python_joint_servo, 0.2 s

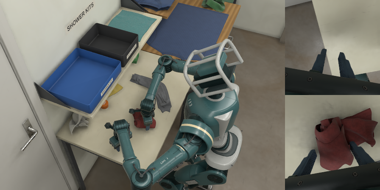R joints 83 4 -98 99 -103 92 60, 369 34 810, 11 -15 -98, 58 -79 19, 82. L joints 99 70 -100 120 -90 83 -155, 398 289 890, 7 -3 -100, -42 -91 0, 30. Torso joints 320. Base. Camera -55 982 2255, 28 -59 -76, -91 -41 -1
right.servo_j([1.457, 0.070, -1.717, 1.730, -1.800, 1.604, 1.049])
right.gripper.move(0.082)
left.servo_j([1.731, 1.217, -1.746, 2.098, -1.572, 1.448, -2.702])
left.gripper.move(0.030)
torso.move(0.320)
base.move(0.000, 0.000, 0.000)

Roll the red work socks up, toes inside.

right.servo_j([1.444, 0.074, -1.724, 1.724, -1.808, 1.589, 1.043])
